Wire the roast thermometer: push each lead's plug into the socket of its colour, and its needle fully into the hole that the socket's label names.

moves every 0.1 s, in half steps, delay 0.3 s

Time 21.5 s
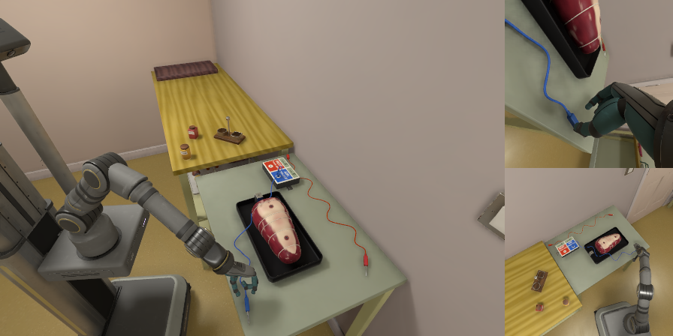C539 R492683330505593463599500513018t513518605i513561605m506536562e401605373

R503528486500502500500t500503500i500498500m499500500
R505536482t500502500
R503536482t501505499i501495499m500500499
R503530488t500503500i500496500m500500501
R501518492t500503500
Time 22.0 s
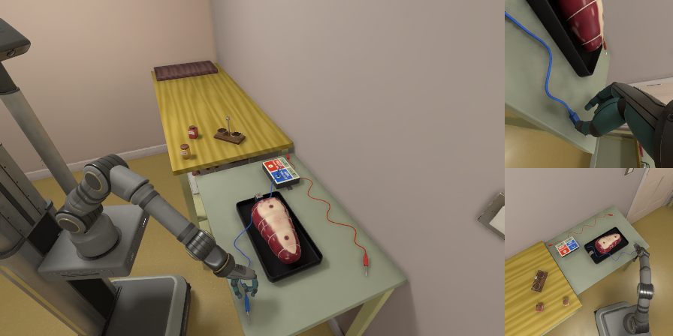C539 R493686329504593463599500512013t513522604i513559605m505536562e402606372

Rt500502501i500498501
Rt500503500i500496500
R500500498t500504500i500495500
Rt500505500i500495500
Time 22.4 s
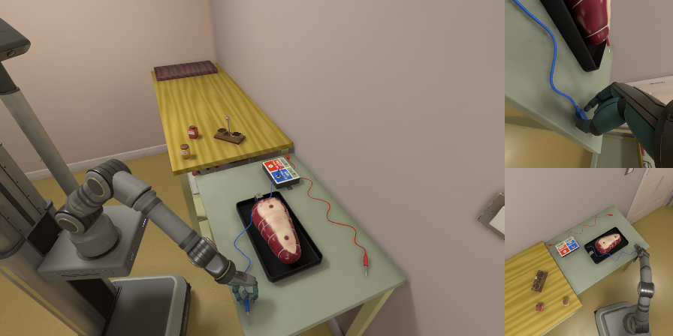C539 R493690327504593463599500512008t513525604i513555605m505536562e404608370

Ri500495500
Rt499501500i500497500
Rt500503498i501495498m500500499
R500496500502502500500t500508497i501492497m500500498
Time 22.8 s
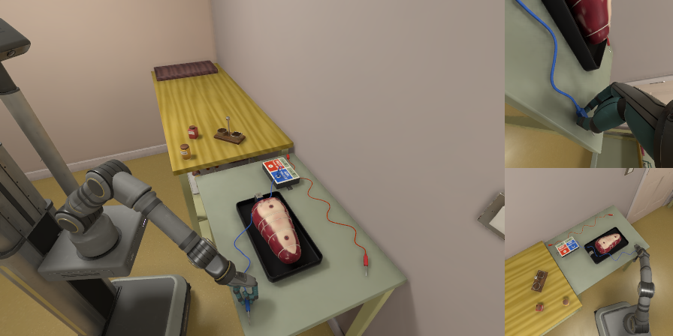C539 R493691327504593463599500512003t513528604i513551606m505536563e404608370

R498482498506506500500t501511496i502490496m500500497
R494462498512512501500
R490434501520520500500m500500497
R486412505528528502500m500500497
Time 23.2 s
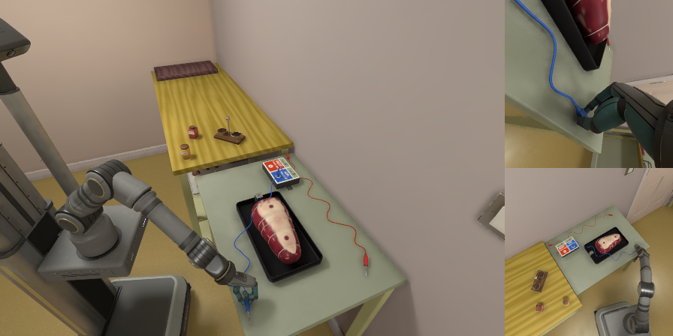C539 R493690327504593463599500512002t513528604i513549605m505536562e404608370

R487398513534532499500
R486394523536534499500m500500497
R489396535536536497500
R489398545536536495500
